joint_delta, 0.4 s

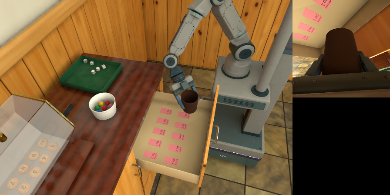R joints -21 27 29 113 35 54 -108, 264 404 214, -54 37 -76, -69 -71 14, 78. Torso joints 358. Camera 174 1133 1034, 27 -63 -73, -94 -32 -8

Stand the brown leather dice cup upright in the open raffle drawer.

R472635518523431427288490
